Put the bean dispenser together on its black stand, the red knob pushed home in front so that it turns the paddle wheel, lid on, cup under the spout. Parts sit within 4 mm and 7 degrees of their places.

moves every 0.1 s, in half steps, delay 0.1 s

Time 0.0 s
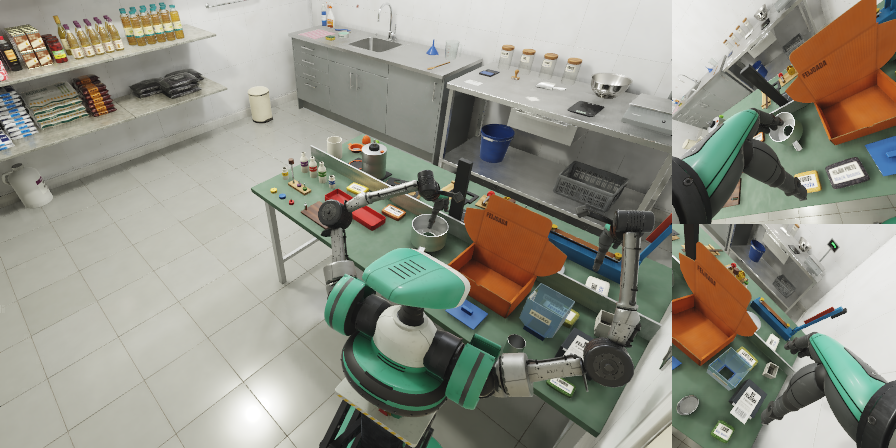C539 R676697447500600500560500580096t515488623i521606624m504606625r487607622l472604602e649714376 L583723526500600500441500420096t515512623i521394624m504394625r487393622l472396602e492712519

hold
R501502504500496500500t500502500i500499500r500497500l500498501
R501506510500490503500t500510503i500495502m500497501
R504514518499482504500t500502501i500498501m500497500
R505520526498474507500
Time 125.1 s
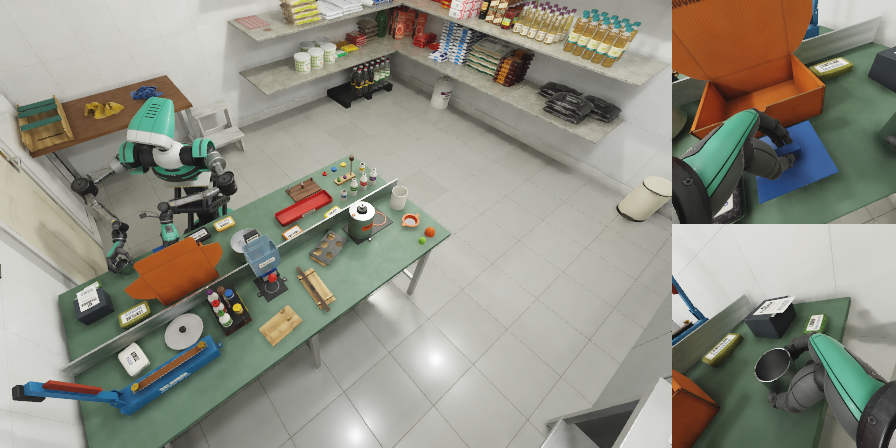C550 R229838458564551443434500425051t515513624i524579625m506580625r490540564l479540558e152796558 L276833483467591474439500579011t515466624i523440625m506440625r490457556l478458551e351787558

Rt504541488i498478495m499478494r500500497
Rt503536490i498481496m500480495r500500497l501501498
Rt503530493i499484497m500484496r500500497l500500498
Rt502524496i499488499m500487498l500500498
R500496500t501517498i499491499m500490499r500501497l500500498 L500496503
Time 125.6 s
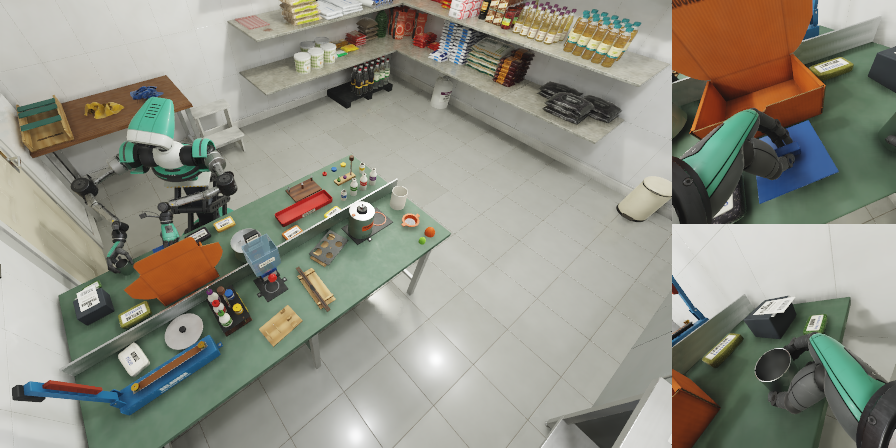C550 R229837458564551443434500425051t515513624i524578625m506580625r490540559l479540554e152796558 L276833483467591474439500579011t515466624i523440625m506440625r490457556l478458551e351787558

R500482500t501515498i499492499m500491499l500501498 L504482511500502500500
R499464502t501514498i499493499m500492498 L506464521500504500500e515480510
R499450507502500501500t501517498i499492499m500491498r499501499l500501499 L510440535498506499500e522468517
R497442516504498501500t502525496i499488498m499487497r499502499l500501499 L513422546500508497500e526464522
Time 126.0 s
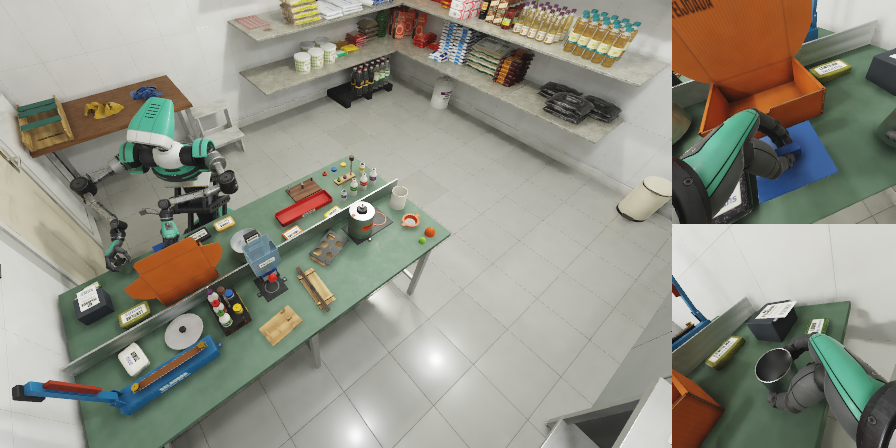C550 R229833458564552443434500425052t515512624i524579625m507580625r490541557l479541552e152795558 L277828486466591475441500580011t515466624i523440625m506440625r490457556l478458551e353785559

R492432530507496504500t502531494i499485498m499484496 L516412551500508497500e532466527
R489422546513494506500t503533493i499484497m499483496 L517410554500510500500e533468532
R488416553516492506500t503532493m500484496 L517410554500510500500e531468532
R488406553515490505500t503530494i498485498 L518408553501510498500e528466532
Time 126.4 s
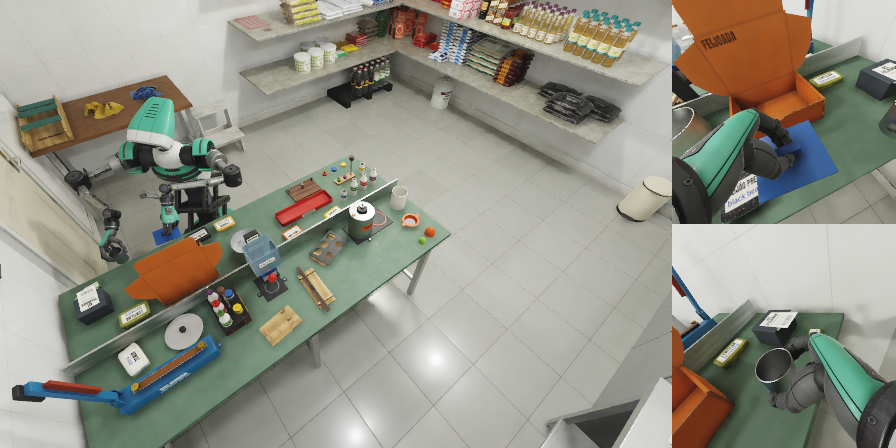C550 R227818466564557449436504423051t515513624i524578625m506579625r490543556l478542551e147787562 L280810497465591476446501584011t515466624i523440625m506440625r490457556l478458551e360778564

R490404552512490505500 L518410555501512498500e527468534
R491404550510492504500t502528495i498487498m500486497 L518410555501514498500e522470532
R492404549506494502500t502527495i499488498m500487497 L518410555501514498500e522472532
R494404550503494500500t502525496 L520410557500514500500e519472533
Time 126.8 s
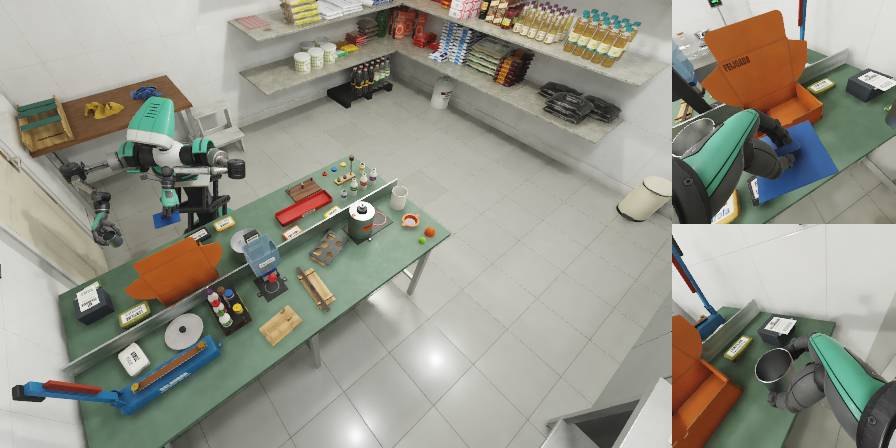C550 R225799477565563458440508420051t515513624i523578626m506579625r490543556l478542551e142778568 L284791508464591479453502588011t515466624i523440625m506440625r490457556l478458551e365771571

R494408556498494499500t502524496i499489498m499488497 L520412557500514500500
R492410562493496496500 L520410557502514501500
R489422570490498494500t502523496 L520412557503514500500
R490426576487498494500t502525496m500488497 L519410554502516501500
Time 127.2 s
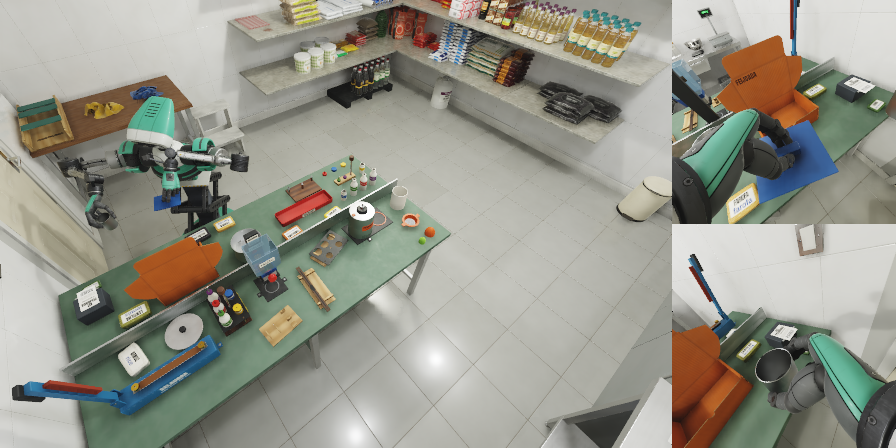C550 R223780490568561458443507418051t515513624i523578625m506579625r490543556l478542551e138773575 L288772520462591483462502593011t515466624i523440625m506440625r490457556l478458551e369766578

R491434577487500494500 L518414553502516501500
R491444574487500494500t502527495i499487498m500486497 L518422547502512501500e503474521
R493458557490500496500 L513442537502510501500
R494472537493500496500 L507462525
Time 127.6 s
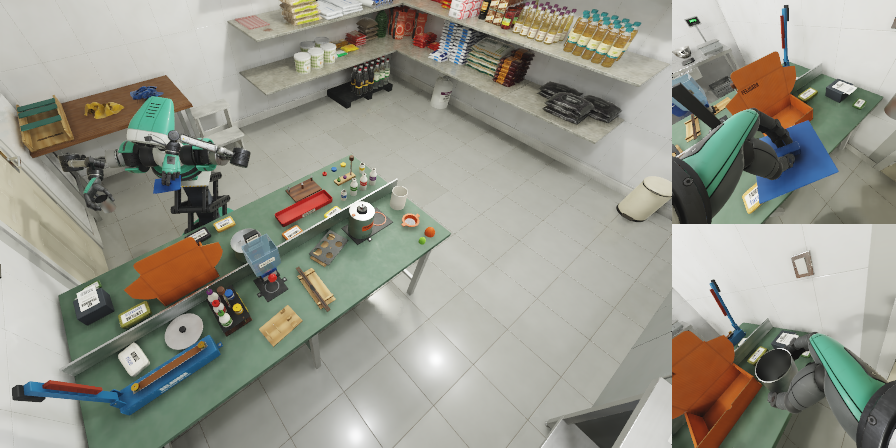C550 R222767505570553452443501418051t515513624i523578625m506579625r490543556l478542551e133773585 L292755531460591487472501596011t515466624i523440625m506440625r490457556l478458551e370761583

R498486517 L504480511
R499496504 L502492501500502500500
hold
hold
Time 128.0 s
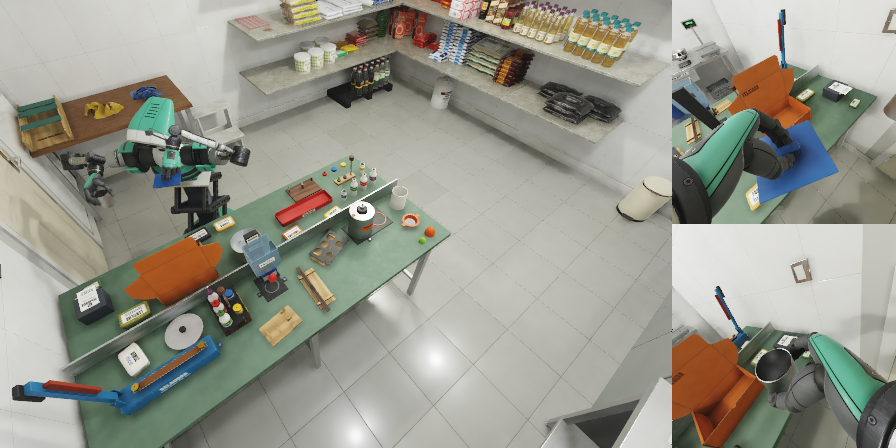C550 R221764509571551451443500418051t515513624i524578625m506579626r490543556l478542551e132774588 L292751533460591489474501597011t515466624i523440625m506440625r490457556l478458551e370759584

Rt502526495i499488498m500487496
B499501500
B497503499
B494505498
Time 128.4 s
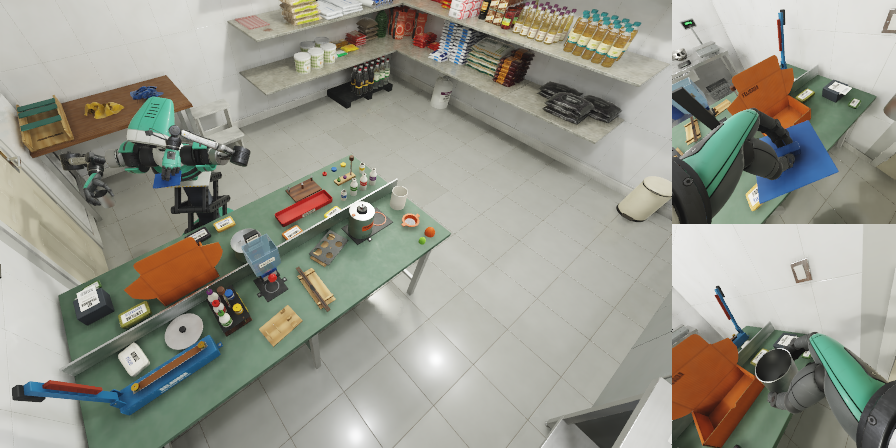C550 R221764509571551451443500418051t515513624i524578625m506579625r490543556l478542551e132774588 L292751533460591489474501597011t515466624i523440625m506440625r490457556l478458551e370759584

B492507497
B490509496
Rt502527495i499487498m500486497 B488511495
B485513494
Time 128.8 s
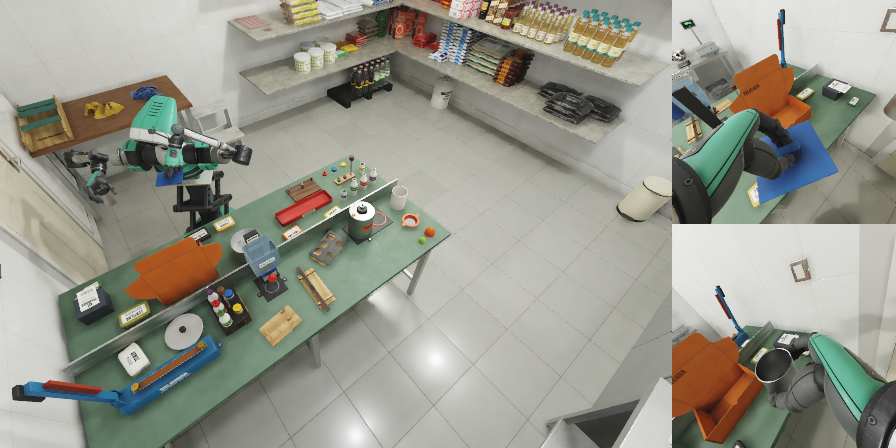C550 R223764513570551451442500418051t515513624i524578625m506579625r490543556l478542551e134774593 L294751537460591489475501597011t515466624i523440625m506440625r490457556l478458551e373759586

B483515494
B481517493
B479518492
B477520491
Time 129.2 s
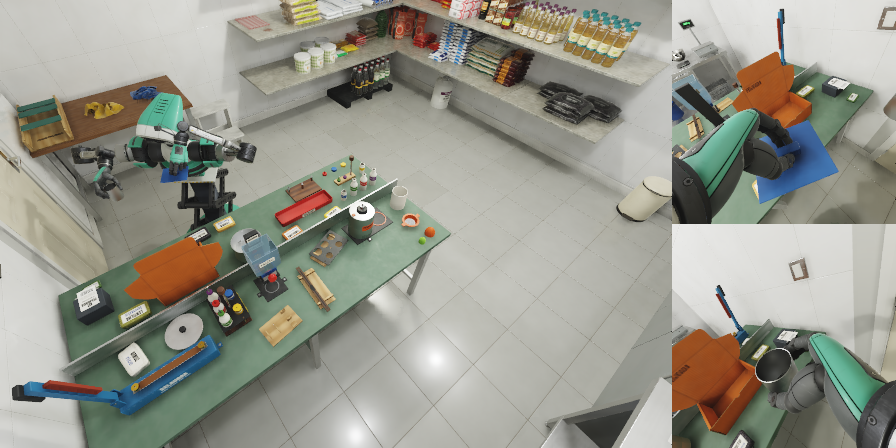C550 R227764521569551449441500419051t515513624i524578625m506579625r490543556l478542551e139774602 L299751544459591490477501597011t515466624i523440625m506440625r490457556l478458551e378759592

R500498503 B475522491
B474525490
B472526489
B470528488
